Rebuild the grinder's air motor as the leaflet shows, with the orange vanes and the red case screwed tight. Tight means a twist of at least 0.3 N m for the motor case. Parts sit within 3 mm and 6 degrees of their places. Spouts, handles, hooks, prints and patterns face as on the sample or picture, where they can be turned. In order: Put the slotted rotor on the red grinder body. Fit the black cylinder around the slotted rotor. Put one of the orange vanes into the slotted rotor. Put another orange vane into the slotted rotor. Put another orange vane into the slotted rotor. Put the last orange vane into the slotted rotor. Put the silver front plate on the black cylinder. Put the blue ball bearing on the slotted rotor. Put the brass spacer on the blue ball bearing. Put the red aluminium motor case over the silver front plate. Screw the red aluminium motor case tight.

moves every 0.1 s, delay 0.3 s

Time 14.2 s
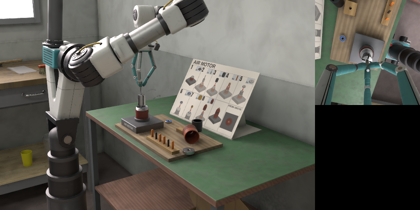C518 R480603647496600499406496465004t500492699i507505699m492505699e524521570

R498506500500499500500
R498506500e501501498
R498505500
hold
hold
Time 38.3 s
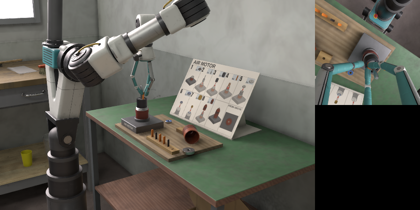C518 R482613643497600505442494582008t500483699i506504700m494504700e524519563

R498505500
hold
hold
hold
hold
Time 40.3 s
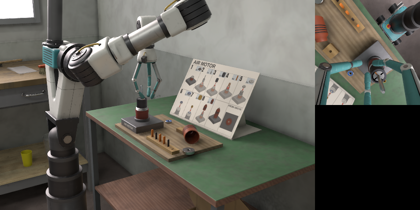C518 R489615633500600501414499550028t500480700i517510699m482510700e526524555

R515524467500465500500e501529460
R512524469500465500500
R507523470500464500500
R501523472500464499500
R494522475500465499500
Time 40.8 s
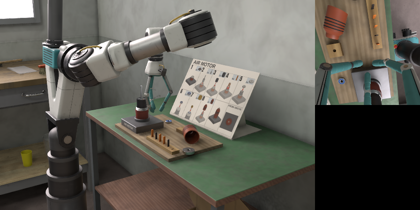C518 R497625619500600500400500500027t500480700i517510699m483510699e528536538

R486519479499467499500e498514481
R482515485499472499500e499508490
R485509491499481500500
R491504497500491500500
hold
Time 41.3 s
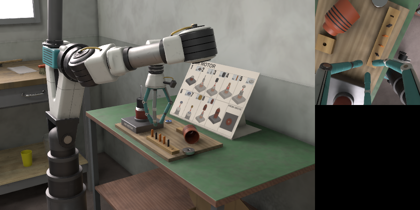C518 R495635608500600500412500452027t500480700i517510699m483510699e528543529

R498499500
hold
hold
R499504500
R499509500t500505499i495497499m505497499
R499512500t500502500i499499500m501499500
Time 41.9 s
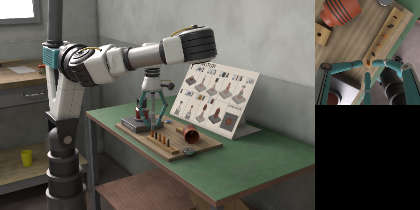C518 R493636607500600500417500445027t500480700i517510699m483510699e528544529

R499511501t500502500i498499500m502499500
R499507501t500505498i494496498m506496498
Rt500501500i499499500m501499500
Rt500505499i494497499m505497499
Rt500497502i503502502m497502502
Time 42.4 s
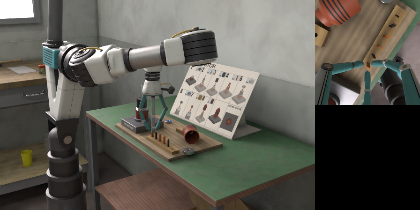C518 R493640607500600500417500445019t500484699i514508699m486508699e529546530

Rt500498501
Rm497502501
Ri497498501m503498501
Ri497498501m503498501
Ri496498501m503498501
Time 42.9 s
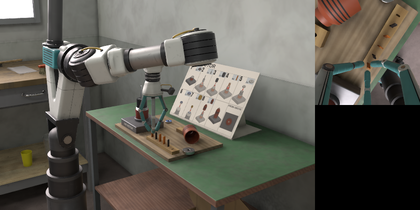C518 R493641607500600500417500445019t500484700i514508700m486508700e529546530

Ri495497500m505498500
Ri495497499m505497499
Rm505497499
hold
Ri497499499m503499499
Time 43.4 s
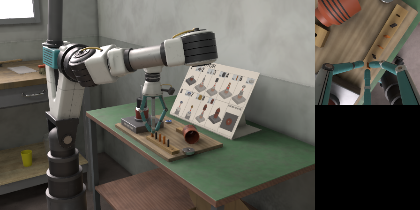C518 R493641607500600500417500445010t500484700i507504700m492505700e529546530

Rm504499499
Ri495499498m505499498
Ri494500498m506498498
Rm506499498
Ri494501498m507499498
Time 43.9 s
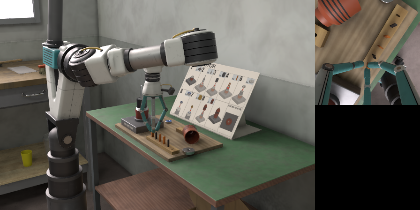C518 R493641607500600500417500445008t500484700i507503700m494503700e529546529

hold
hold
R498494500
R498486501
R498477507
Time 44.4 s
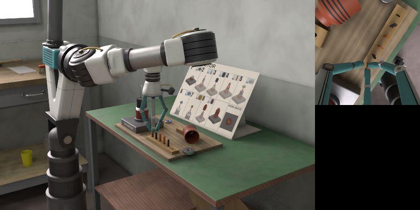C518 R493641607500600500417500445007t500484700i506504700m494503700e529546530

R497469515499500501500
R497461527e501477523
R497454537498499502500e502472532
R499451544498499502500e501470538
R501451548498499502500
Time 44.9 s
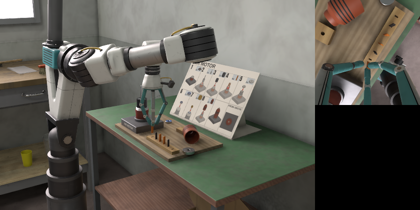C518 R493631611499600499417499445008t500484700i506504700m494503700e529541533

R503453551499500502500
R504454552499499503500
R504456553499499503500
R502459553499499503500
R490468548499499502500
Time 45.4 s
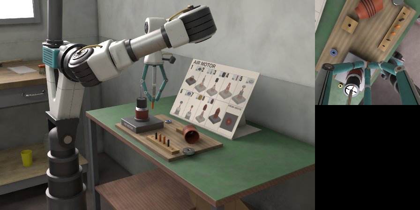C518 R493610632496600497417495444008t500484700i506504700m494503700e528529552

R478480538499499502500e492487541
R472501522499499502500
R475519508
R482527499
R489524496
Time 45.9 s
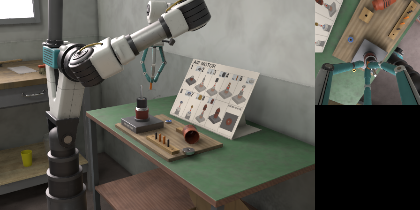C518 R488599650492600494419490443008t500484700i506504700m494503700e525523571

R494514497
hold
hold
hold
hold
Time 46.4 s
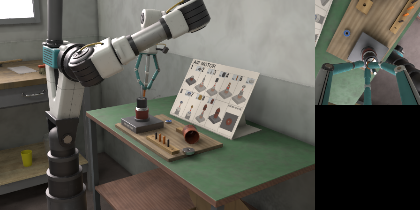C518 R484608649492599494419490443008t500484700i506504700m494503700e526526574

R499501501
R499503501
hold
hold
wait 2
R498502501
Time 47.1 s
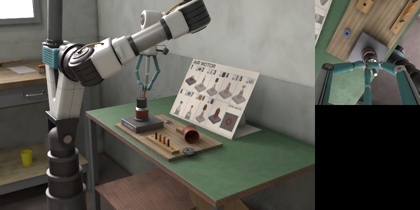C518 R484609649491599494419490443008t500484700i506504700m494503700e527526574

R498503501
R498503501
hold
hold
hold
R496505499501500498500
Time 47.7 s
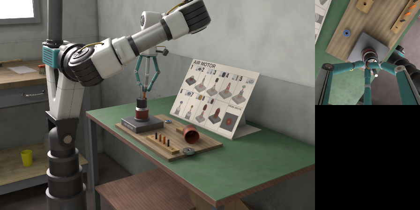C518 R484610650491599494419490443008t500484700i506504700m494503700e527527574

R495510498503500496500
R494514496504500494500
R495514496504501493500
R496512497503502494500
R497510499502503496500
hold
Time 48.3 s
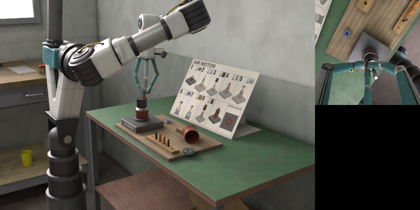C518 R483614649496600497418495443008t500484700i506504700m494503700e527526574

hold
hold
Ri499499500m505499498
Ri498499500
Ri497498500
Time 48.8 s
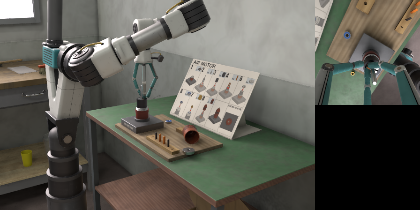C518 R483617649501600500417500445007t500484700i506504699m494503700e526526574

Ri498499500m503500499
Ri500501500m500500501
Rt500499500i501501500m499501500
R499500500500499500500t500498500i502502500m499501500
R499498500t500497500i502502500m498501500
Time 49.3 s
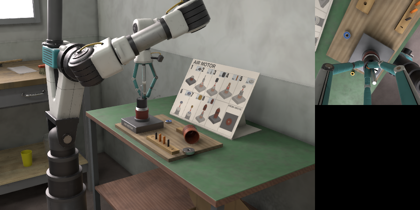C518 R483617649500600500417500445008t500484700i507503700m494503700e526526574

R498492500500500500500t500496500i503502500m497502500
R498482500t500494500i510506500m489506500e497492493
R498469500t500497500e494486490
R499457498t500500499m493504500e492482486
R501446494t500503500i502501500
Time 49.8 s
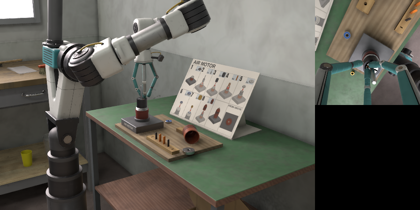C518 R483616648500600500417500445015t500480700i510505700m491505700e526526574

R504447483
R509457468
R513479455
R515504448
R515524448e506525442
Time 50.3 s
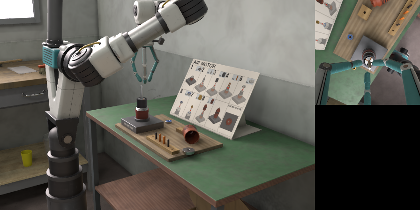C518 R484595643500600500417500445028t500480700i518510700m482510700e523518564

R515537450e504529445
R514542453
R513545454
R512546455
R512547457
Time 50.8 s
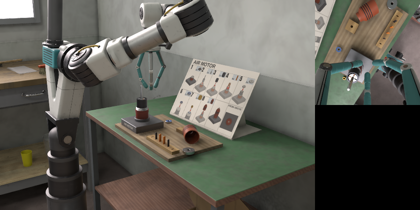C518 R492604621500600500417500445028t500480700i518510700m482510700e525527539

R511548459
R511549462
R509544467e486534458
R507537473e486527467
R504525482e489518476
